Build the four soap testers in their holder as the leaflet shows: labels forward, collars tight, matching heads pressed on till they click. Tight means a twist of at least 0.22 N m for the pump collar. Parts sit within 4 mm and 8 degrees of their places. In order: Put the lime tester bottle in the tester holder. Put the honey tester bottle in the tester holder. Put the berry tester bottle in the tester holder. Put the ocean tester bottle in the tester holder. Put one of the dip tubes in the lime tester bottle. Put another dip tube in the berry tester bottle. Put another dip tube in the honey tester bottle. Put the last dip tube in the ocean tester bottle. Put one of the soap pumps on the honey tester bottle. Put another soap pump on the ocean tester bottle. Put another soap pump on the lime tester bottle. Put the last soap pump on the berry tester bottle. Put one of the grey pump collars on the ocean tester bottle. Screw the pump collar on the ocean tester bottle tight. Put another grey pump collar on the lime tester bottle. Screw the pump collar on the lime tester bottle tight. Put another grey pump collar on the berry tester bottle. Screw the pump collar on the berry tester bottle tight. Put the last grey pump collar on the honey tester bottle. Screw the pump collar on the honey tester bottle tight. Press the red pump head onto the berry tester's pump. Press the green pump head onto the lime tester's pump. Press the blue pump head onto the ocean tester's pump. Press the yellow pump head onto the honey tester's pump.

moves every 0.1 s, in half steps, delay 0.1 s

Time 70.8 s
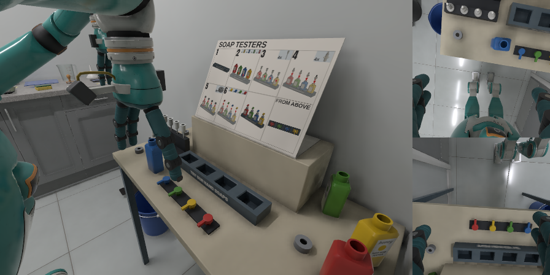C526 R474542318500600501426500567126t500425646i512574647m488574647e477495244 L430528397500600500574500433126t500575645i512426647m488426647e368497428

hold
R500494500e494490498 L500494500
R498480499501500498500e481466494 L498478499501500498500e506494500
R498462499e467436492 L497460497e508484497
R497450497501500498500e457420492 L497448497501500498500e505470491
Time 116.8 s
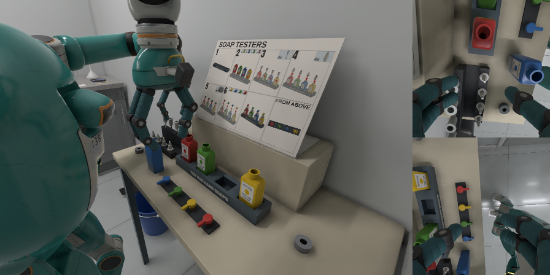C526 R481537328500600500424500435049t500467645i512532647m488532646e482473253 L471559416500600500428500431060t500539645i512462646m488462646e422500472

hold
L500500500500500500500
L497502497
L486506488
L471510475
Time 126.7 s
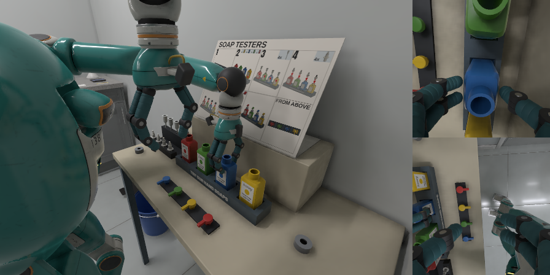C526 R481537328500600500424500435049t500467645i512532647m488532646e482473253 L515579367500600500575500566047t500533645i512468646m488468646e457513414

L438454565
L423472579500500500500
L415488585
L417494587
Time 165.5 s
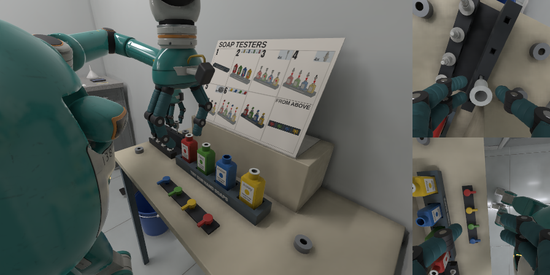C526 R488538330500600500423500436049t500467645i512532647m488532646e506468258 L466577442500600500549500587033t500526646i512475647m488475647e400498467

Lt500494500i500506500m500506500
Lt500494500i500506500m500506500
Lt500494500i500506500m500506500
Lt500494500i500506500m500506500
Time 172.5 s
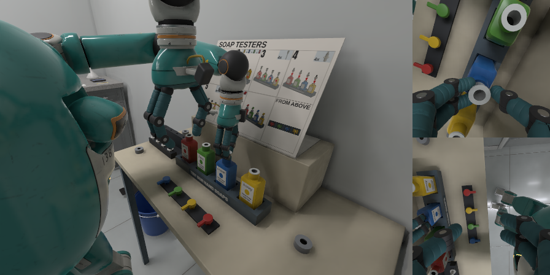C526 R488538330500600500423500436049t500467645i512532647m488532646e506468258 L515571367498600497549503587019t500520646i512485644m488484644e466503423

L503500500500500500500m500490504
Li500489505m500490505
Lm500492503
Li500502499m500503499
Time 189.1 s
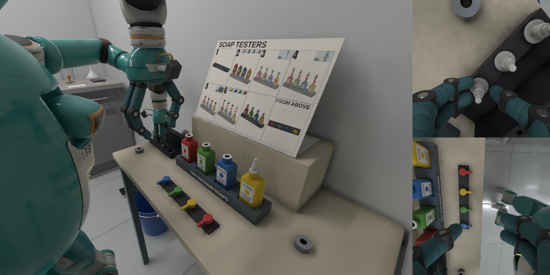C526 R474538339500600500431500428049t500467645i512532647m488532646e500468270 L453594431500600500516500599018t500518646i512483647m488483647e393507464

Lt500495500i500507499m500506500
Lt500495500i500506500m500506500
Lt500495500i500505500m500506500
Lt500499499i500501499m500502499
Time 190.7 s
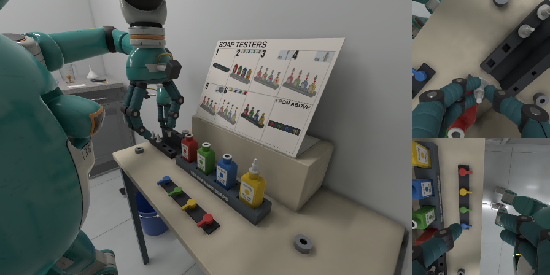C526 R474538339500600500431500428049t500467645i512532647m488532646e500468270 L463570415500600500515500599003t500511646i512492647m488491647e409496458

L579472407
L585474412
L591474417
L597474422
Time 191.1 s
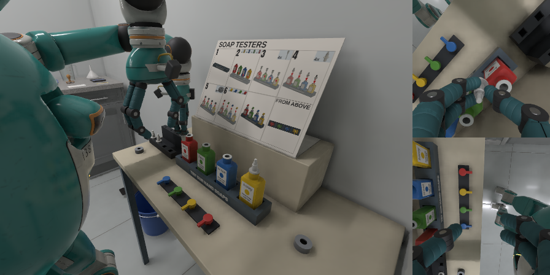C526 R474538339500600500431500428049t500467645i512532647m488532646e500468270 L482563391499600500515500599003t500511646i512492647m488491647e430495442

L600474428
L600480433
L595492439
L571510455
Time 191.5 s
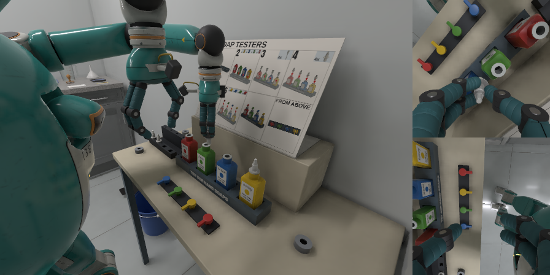C526 R474538339500600500431500428049t500467645i512532647m488532646e500468270 L504558375499600500515500599003t500511646i512492647m488491647e446495420

L544522474
L521518491
hold
hold
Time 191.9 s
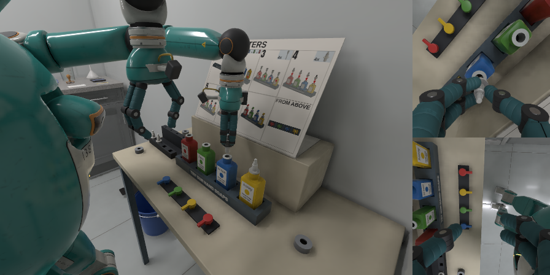C526 R474538339500600500431500428049t500467645i512532647m488532646e500469270 L515561367499600500515500599003t500511646i512492647m488491647e452499406

hold
hold
L500504500499500502500
L500508497
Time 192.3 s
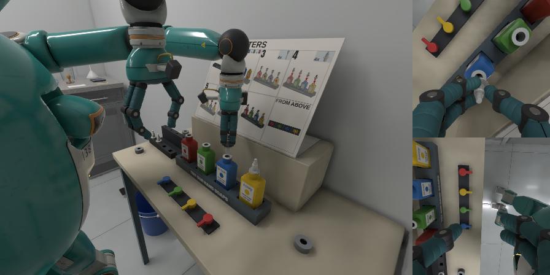C526 R474538339500600500431500428049t500467645i512532647m488532646e500469270 L515561368500600500515500599003t500511646i512492647m488491647e451499407

L500510497499500502500
L500510500
L500510500
L500512500
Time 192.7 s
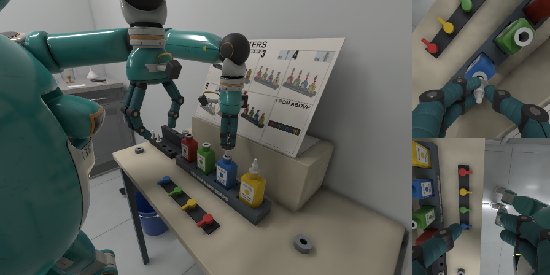C526 R474538339500600500431500428049t500467645i512532647m488532646e500469270 L515563367499600499515501599003t500511646i512492647m488491647e452500406

L500512500
L500512500
L500512500
L500512500
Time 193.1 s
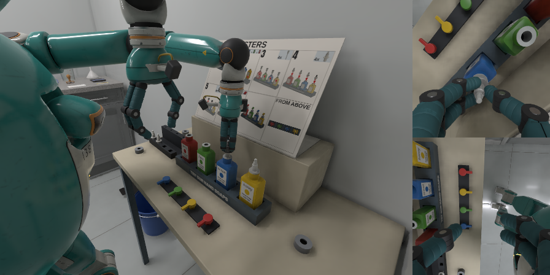C526 R474538339500600500431500428049t500467645i512532647m488532646e500469270 L515565367499600499515501599003t500511646i512492647m488491647e452501406

L500510500
L500510500
L500510500
L500510500
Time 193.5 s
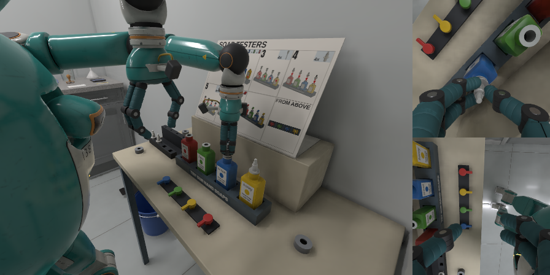C526 R474538339500600500431500428049t500467645i512532647m488532646e500469270 L515568367499600499515501599003t500511646i512492647m488491647e452503406

L500506500
hold
hold
L500500500500502500500t500498499i500502499m500501500
Lt500501500i500501500m500501500
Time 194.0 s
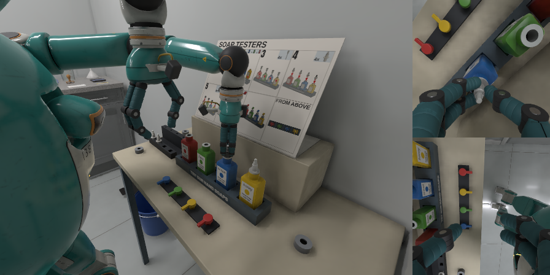C526 R474538339500600500431500428049t500467645i512532647m488532646e500469270 L515569367499600499515501599003t500511646i512492647m488491647e452503406

L500500500500502500500t500502500i500498500m500498500
Lt500503500i500497500m500497500
L500500500500502500500t500504500i500495500m500496500
Lt500507500i500490500m500491500
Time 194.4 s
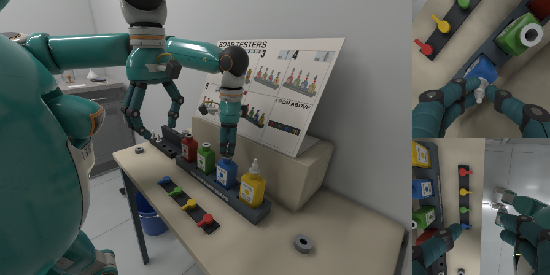C526 R474538339500600500431500428049t500467645i512532647m488532646e500469270 L515569367499600499516501599007t500513646i512491647m488489647e452503406

L500500500500502500500t500506500i500488500m500490500
L500498500i500489499m500490499
L500478500501498498500i500495500m500496500
L499454502501496498500i500499500m500500499
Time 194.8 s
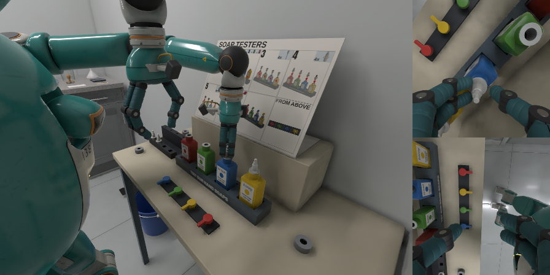C526 R474538339500600500431500428049t500467645i512532647m488532646e500469270 L515569367499600499518501598023t500520646i512480647m488480647e452503406

L491428508501496498500i500502500m500502500
L479416521
L458432545
L438466565i500501500
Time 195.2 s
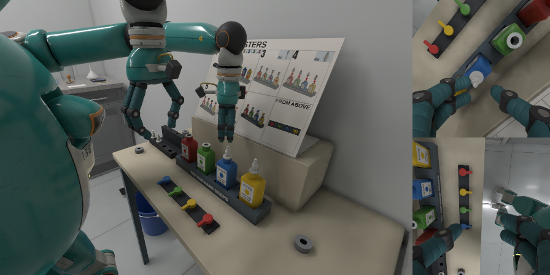C526 R474537339500600500431500428049t500467645i512532647m488532646e500468270 L513555370500600500515500599024t500521646i512479646m488480646e450495410

L425500578
L422524581
L421536582
L424540582
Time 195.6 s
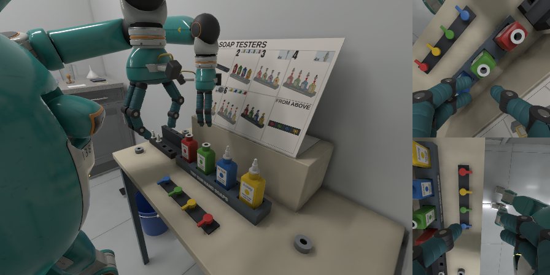C526 R474538339500600500431500428049t500467645i512532647m488532646e500469270 L497553386501600500515500599024t500521646i512480646m488480646e439492431

L424540582
L422540581
L422538581
L422538581e412506556
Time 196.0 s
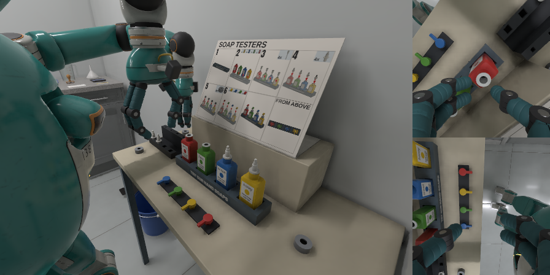C526 R474538339500600500431500428049t500467645i512532647m488532646e500469270 L480561404500600500515500599024t500521646i512480646m488480646e422495449

L423540579
L423540579
L422542581
L425542580
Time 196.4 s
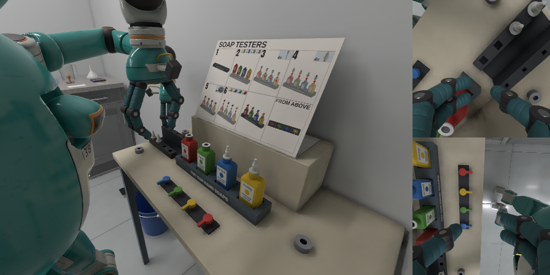C526 R474538339500600500431500428049t500467645i512532647m488532646e500468270 L463570421500600500515500599024t500521646i512480646m488480646e402497461

L430550574
L438558565
L459562541e462512507
L481562518
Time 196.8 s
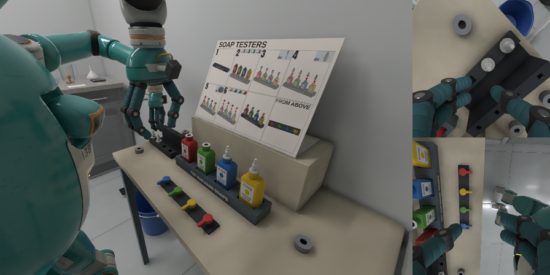C526 R474538339500600500431500428049t500467645i512532647m488532646e500469270 L448581438500600500515500599024t500521646i512480646m488480646e383500466

L498554506
L500544500
L500526500
hold
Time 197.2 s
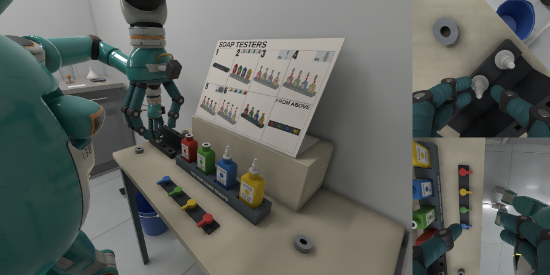C526 R474538339500600500431500428049t500467645i512532647m488532646e500469270 L445593440500600500515500599024t500521646i512480646m488480646e383504466

hold
L501500498
hold
hold
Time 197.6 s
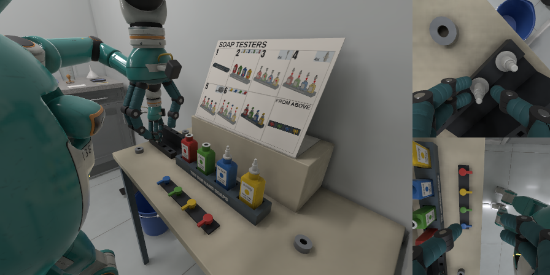C526 R474538339500600500431500428049t500467645i512532647m488532646e500469270 L445594440500600500515500599024t500521646i512480646m488480646e383505466

Lt500494500i500505500m500505500
hold
hold
Lt500494500i500505500m500505500
Lt500494500i500505500m500505500
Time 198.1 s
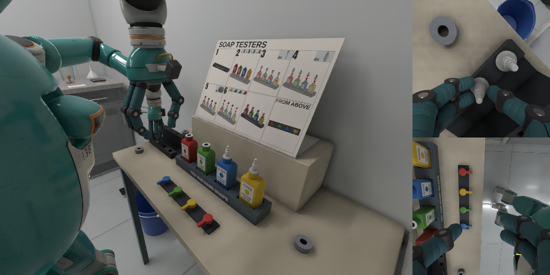C526 R474538339500600500431500428049t500467645i512532647m488532646e500469270 L445594440500600500515500599014t500515646i512484646m488484646e383505466

Lm500505500
Lt500494500i500505500m500505500
Lt500499500i500501500m500505500
L500488500m500506500
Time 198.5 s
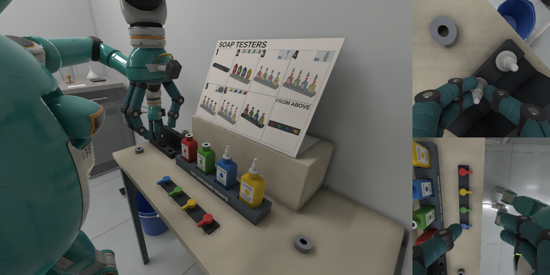C526 R474538339500600500431500428049t500467645i512532647m488532646e500469270 L445594440500600500515500599005t500510646i512488647m488489647e383505466

L500466500t500500499m500506500
L503438497t500494498i500503499m500502499
L507414492t500491497i500504499m500502498
L520402480t500493498
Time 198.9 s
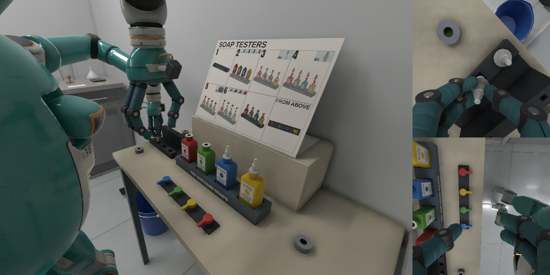C526 R474538339500600500431500428049t500467645i512532647m488532646e500469270 L446587440500600500515500599005t500511646i512488647m488491648e381502466

L536406462m500504498e529460491
L553424445i500505498m500505498
L570444431
L579464421m500504498
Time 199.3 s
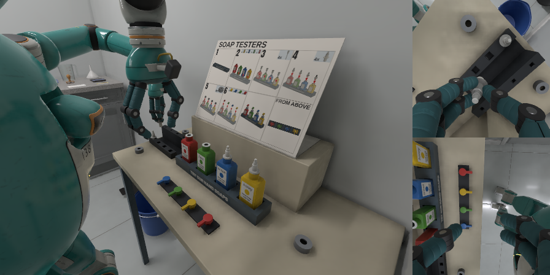C526 R474537339500600500431500428049t500467645i512532647m488532646e500468270 L453567432500600500515500599003t500509646i512488647m488490647e387494464

L582476418i500504499
L583482416
L583482416
L582482415e596492438
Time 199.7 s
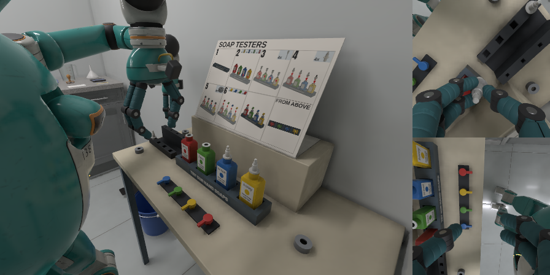C526 R474538339500600500431500428049t500467645i512532647m488532646e500468270 L471561414499600500515500599003t500509646i512488647m488490647e410494456

L583484416
L582490418
L578496419
L565508434
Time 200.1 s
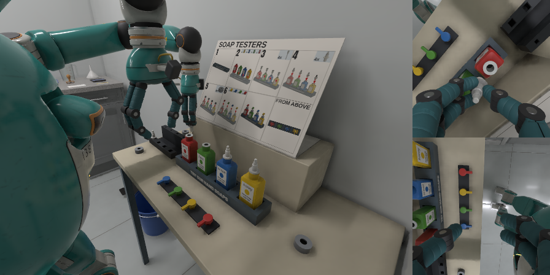C526 R474538339500600500431500428049t500467645i512532647m488532646e500469270 L489557396499600500515500599003t500509646i512488647m488490647e431493441

L542522457i500505498
L521524479t500494498
Lt500495498
L502502501i500504499
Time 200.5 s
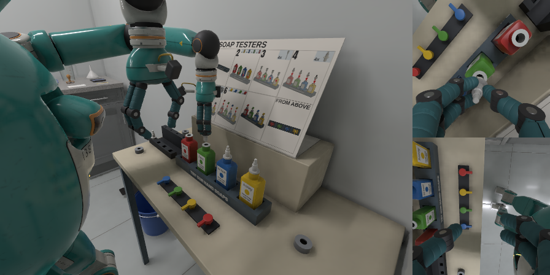C526 R474538339500600500431500428049t500467645i512532647m488532646e500469270 L499561385499600500515500599003t500509646i512489647m488490647e440496430

Lt500496498
hold
L500502503497500500500i500504498
L500504506492500501500
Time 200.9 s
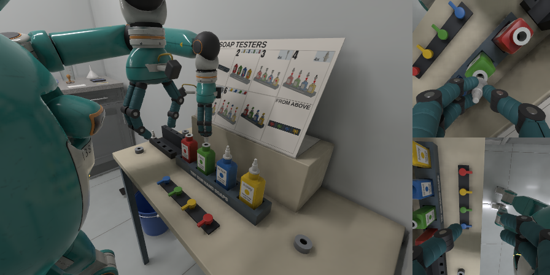C526 R474538339500600500431500428049t500467645i512532647m488532646e500469270 L500561385500600500515500599003t500509646i512489647m488490647e440496430

L500508506490500502500
L500510503
L500512500
L500512500
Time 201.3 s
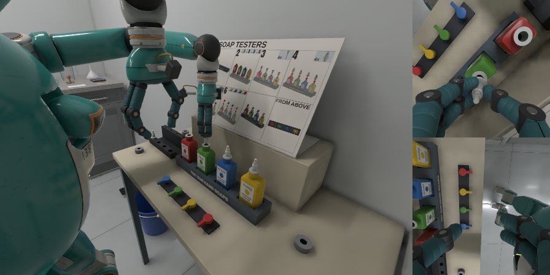C526 R474538339500600500431500428049t500467645i512532647m488532646e500469270 L500563386499600495515505599003t500509646i512489647m488490647e440498432

L500512500
L500512500
L500510500
L500510500
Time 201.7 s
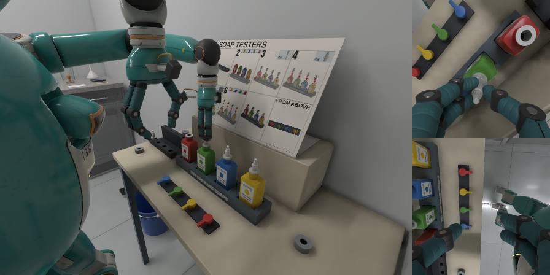C526 R474538339500600500431500428049t500467645i512532647m488532646e500469270 L500565386499600495515505599003t500509646i512489647m488490647e440500432

L500512500
L500512500
L500512500
L500512500
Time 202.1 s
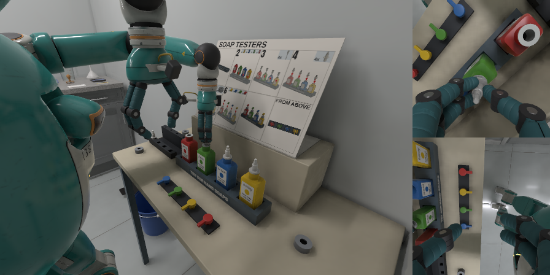C526 R474538339500600500431500428049t500467645i512532647m488532646e500469270 L500568386499600495515505599003t500509646i512489647m488490647e440501432

L500508500
hold
hold
L500500500498502499500t500497499i500503499m500502499
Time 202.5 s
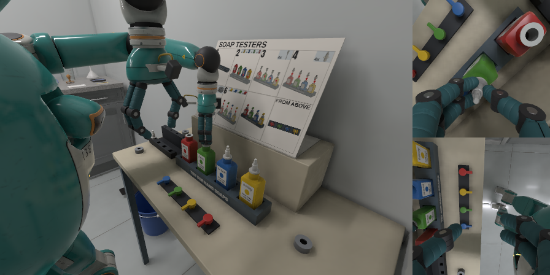C526 R474538339500600500431500428049t500467645i512532647m488532646e500469270 L500569386499600495515505599003t500509646i512489647m488490647e440502432

Lt500499500i500501500m500501500
L499500502500502500500t500501500i500499500m500499500
Lt500502500i500498500m500498500
L500500500500502500500t500504500i500496500m500496500
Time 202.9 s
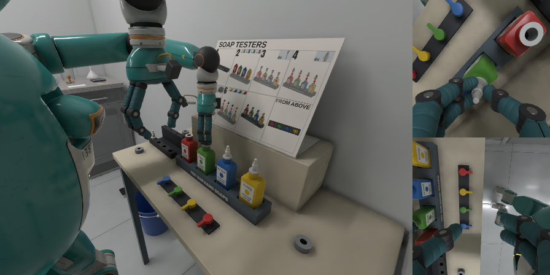C526 R474538339500600500431500428049t500467645i512532647m488532646e500469270 L500569386499600494516506598004t500510646i512488647m488489647e440502432

Lt500505500i500495500m500495500
L500500500500502500500t500510500i500489500m500489500
L500496500t500508499i500490499m500489499
L500476497506498500500i500491499
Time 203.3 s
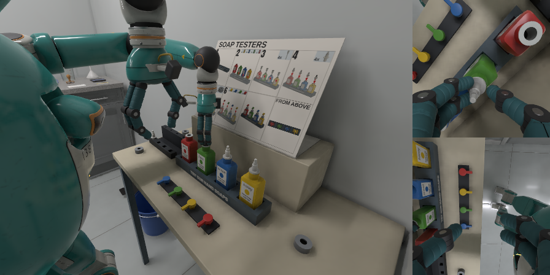C526 R474538339500600500431500428049t500467645i512532647m488532646e500469270 L500569386499600495518505598019t500517646i512481647m488482647e440502432

L498452499511494499500i500500499m500499500
L489428509i500503501
L476416524503500500500m500503501
L455438546i500503500m500502500
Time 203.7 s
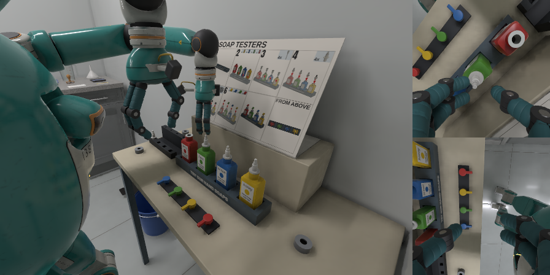C526 R474538339500600500431500428049t500467645i512532647m488532646e500469270 L498557387500600500515500599026t500521645i512478647m488478647e439496432

L435474566500500500500i500502500
L425508578
L422530581
L421542582
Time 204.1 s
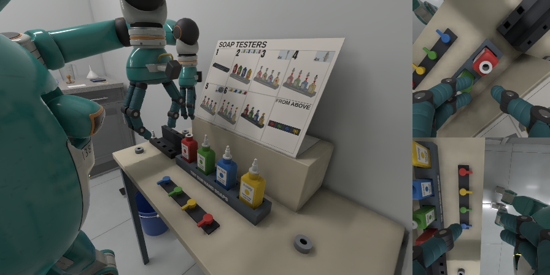C526 R474538339500600500431500428049t500467645i512532647m488532646e500469270 L484553402500600500516500599024t500521645i512480647m488480647e426491445

L422542581
L421544579e407508549
L421544579
L422542581
